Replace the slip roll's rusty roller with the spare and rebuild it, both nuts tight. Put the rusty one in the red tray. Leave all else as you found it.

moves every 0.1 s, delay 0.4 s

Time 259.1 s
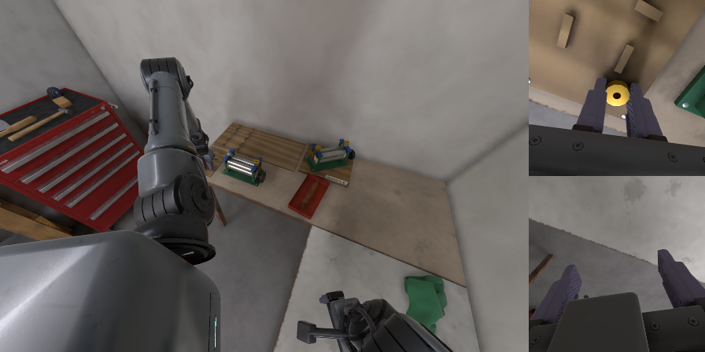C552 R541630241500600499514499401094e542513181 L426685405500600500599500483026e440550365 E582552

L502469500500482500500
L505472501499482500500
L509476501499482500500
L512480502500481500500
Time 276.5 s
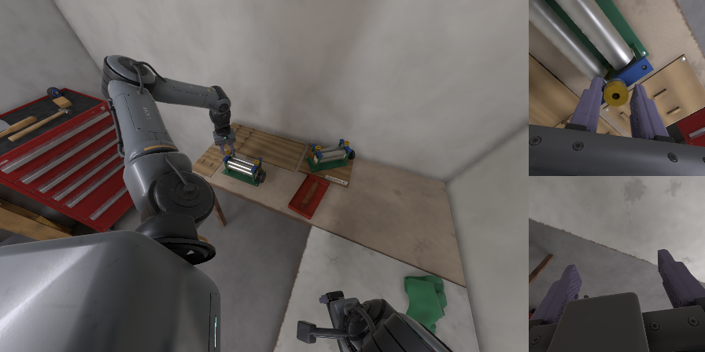C552 R541630241500600499514499401094e542513181 L457659410500600500404500473035e422549357 E582552

hold
L500500500500523500500
L500500500500545500500
L500500500500552500500
L500500500500553500500
L500500500500553500500
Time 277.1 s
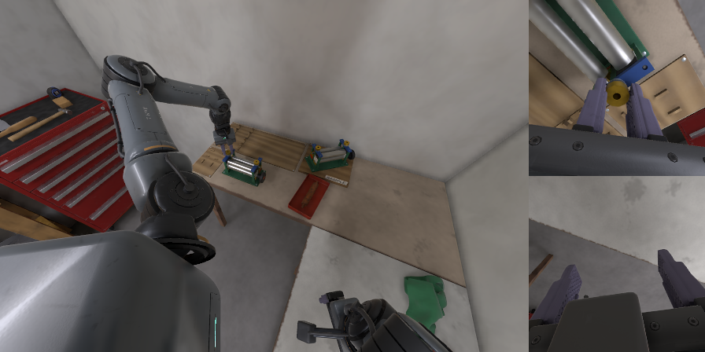C552 R541630241500600499514499401094e542513181 L457659410500600500403500477026e422549357 E582552

L500500500500553500500
L500500500500553500500
L500500500500553500500e509492501
L500500500500553500500
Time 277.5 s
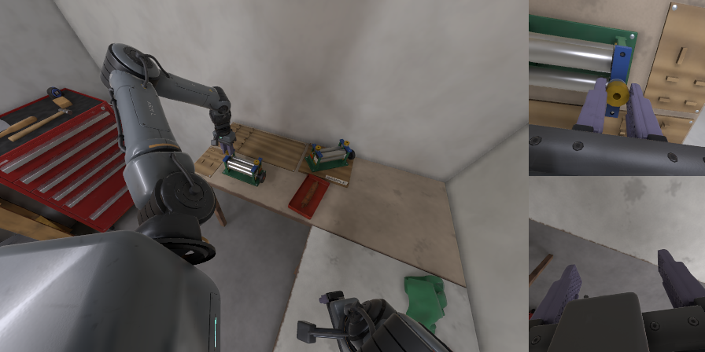C552 R541630241500600499514499401094e542513181 L457660410500600500416500554026e426544358 E582552

L500500500500553500500
L500500500500553500500
L500500500500553500500
L500500499500553500500
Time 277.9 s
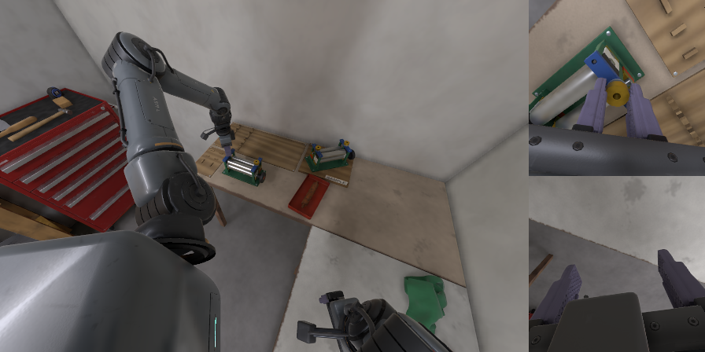C552 R541630241500600499514499401094e542513181 L457660410500600500480500598026e430540358 E582552

L500500499500553500500
L500500499500553500500
L500500499500553500500
L500500499500552500500
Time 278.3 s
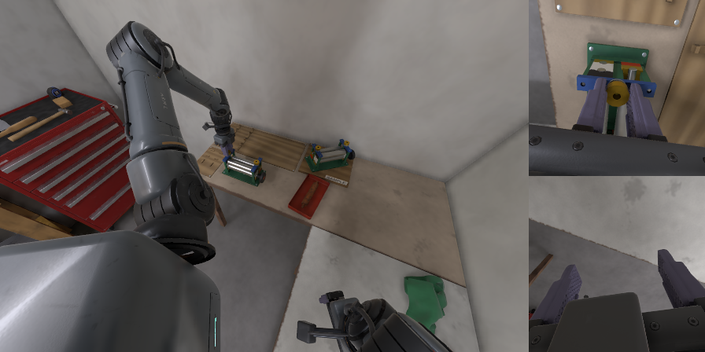C552 R541630241500600499514499401094e542513181 L457660410500600500557500582026e436535359 E582552

L500500499500553500500
L500500499500553500500
L500500499500553500500
L500500499500553500500
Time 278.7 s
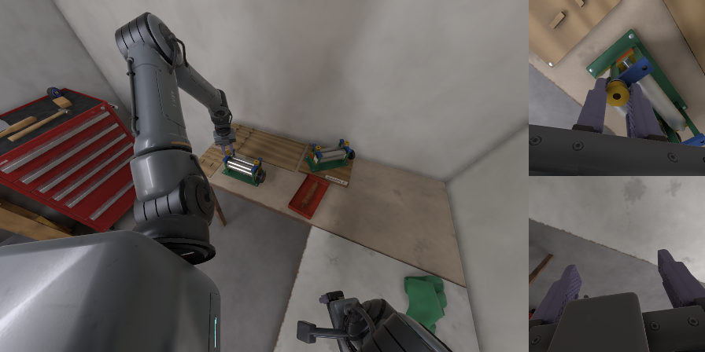C552 R541630241500600499514499401094e542513181 L457660410500600500599500516026e443532359 E582552

L500500499500553500500
L500500499500553500500
L500500499500553500500
L500500499500552500500
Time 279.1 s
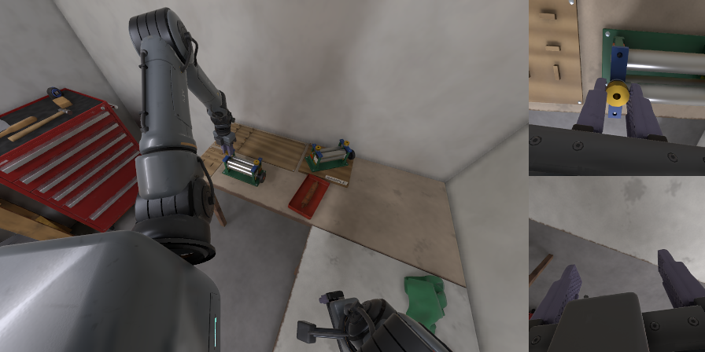C552 R541630241500600499514499401094e542513181 L457660410500600500580500440026e450529360 E582552

L500500499500552500500
L500500500500553500500
L500500500500553500500
L500500500500553501500
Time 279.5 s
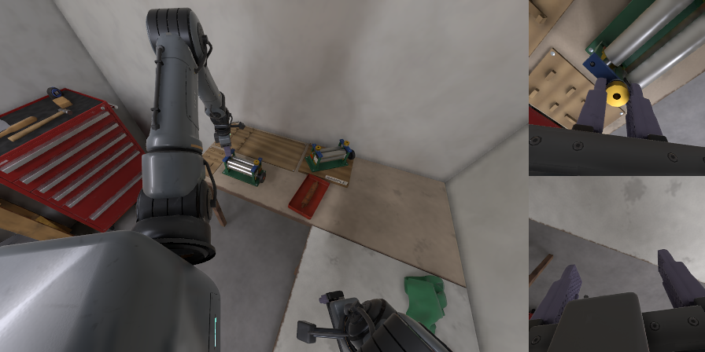C552 R541630241500600499514499401094e542513181 L457660410500600500512500401026e458529360 E582552

L500500500500550500510
L500500500500531500509
hold
hold
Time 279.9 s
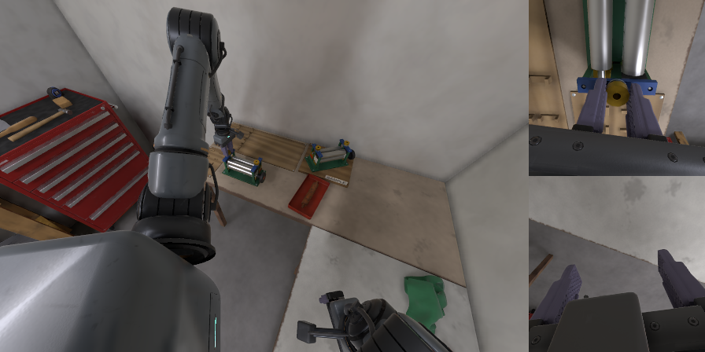C552 R541630241500600499514499401094e542513181 L457660410500600500437500422026e467529361 E582552

hold
hold
hold
hold
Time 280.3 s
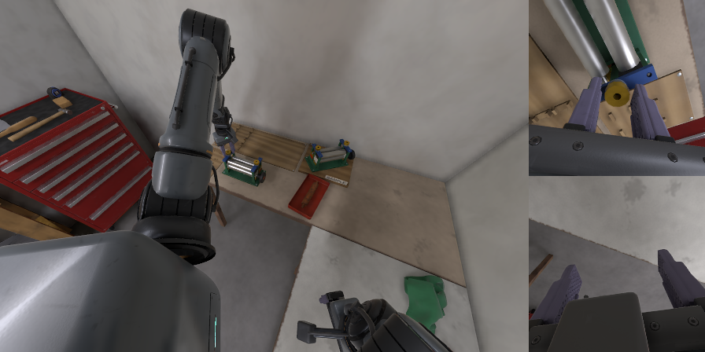C552 R541630241500600499514499401094e542513181 L457660410500600500413500451036e472530361 E582552

L500500500500478500500
L500500500500455500500
L499500499500448500500
L500500500500448500500
L500500500500447500500
L500500500500447500500
L500500500500447500500
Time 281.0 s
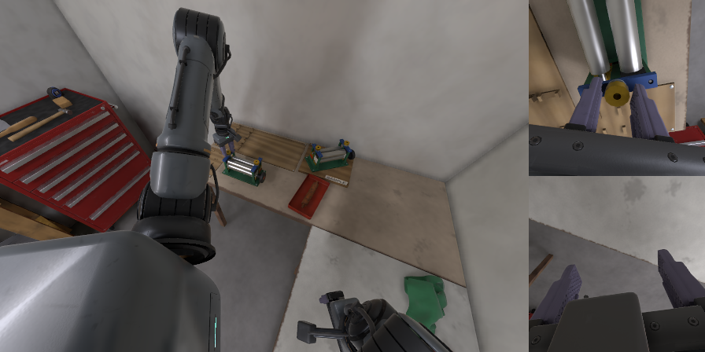C552 R541630241500600499514499401094e542513181 L457660410500600500434500425035e468529361 E582552

L500500501500447500500
L500500501500447500500
L500500500500447501500
L500500500500448501500
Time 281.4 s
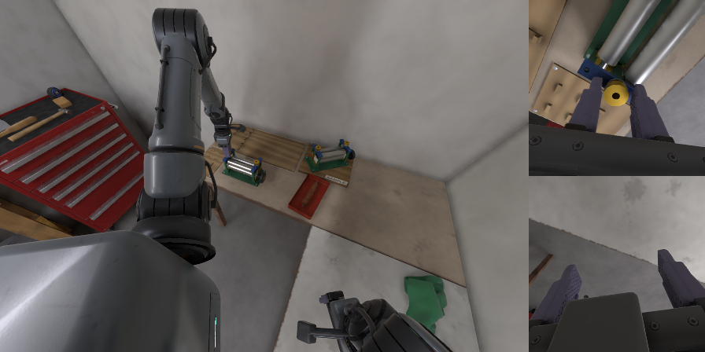C552 R541630241500600499514499401094e542513181 L457660409500600500508500400035e460529360 E582552

L500500500500448500500
L500500500500447500500
L500500500500447500500
L500500500500447500500
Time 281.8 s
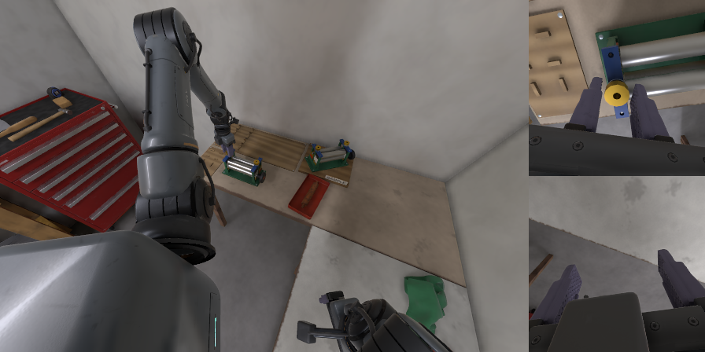C552 R541630241500600499514499401094e542513181 L457660410500600500577500437035e452529360 E582552

L500500500500447500500
L500500500500448500500
L500500500500448500500
L500500500500447500500
